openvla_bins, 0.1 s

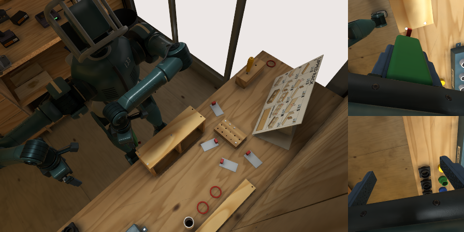R -384 204 842, 9 48 87, 69 61 -40, 110. L -172 94 910, 7 49 87, 23 84 -49, 42. Base. Camera 1147, -8 -48 -87

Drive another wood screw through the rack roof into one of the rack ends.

128 128 128 128 128 128 255 128 128 128 128 128 128 73 128 128 128
